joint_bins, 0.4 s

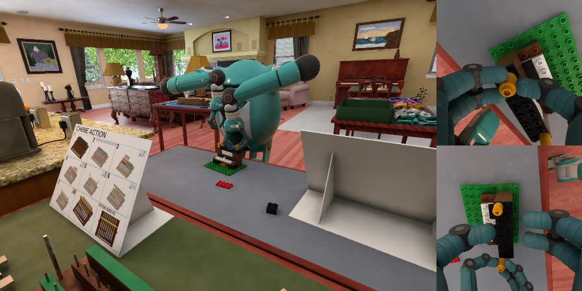R joints 89 26 -65 108 85 -98 -73, 339 41 163, 0 0 -100, -99 15 0, 25, tips 0 -22 129, 12 20 131, -12 20 131. L joints 95 57 -92 113 -85 76 34, 380 161 94, -11 7 -99, 76 -64 -13, 6, tips 0 13 129, 12 -10 131, -12 -10 131. Torso joints 480. Base. Camera 1183 609 436, -78 -53 -33, -55 83 -4

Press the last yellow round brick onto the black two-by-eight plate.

128 128 128 128 128 128 128 50 128 128 128 128 128 128 128 128 128 125 129 127 130 123 125 129 0 128 128 128 128 128 128 128 128 128 128 128 128 128
